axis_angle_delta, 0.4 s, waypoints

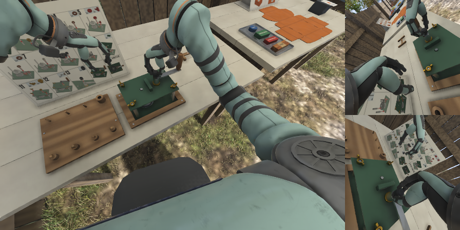R 487 -68 148, 0 0 -100, 70 71 0, 17, tips 13 24 104, 20 54 106, 6 54 105. L 542 111 170, 0 0 -100, -58 81 0, 39, tips 12 -13 105, 20 -65 106, 5 -65 105. Base. Camera 151 -21 456, 43 -17 -89, -28 -96 5

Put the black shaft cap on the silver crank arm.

right position: 0.0 0.0 -0.3; gripper: 0.2; thumb: 0.1 1.0 -0.3; index: -0.1 -0.5 -0.2; middle: 0.0 -0.5 -0.2
left position: 0.0 0.0 0.0; thumb: 0.0 0.0 0.0; index: 0.0 0.0 0.0; middle: 0.0 0.0 0.0
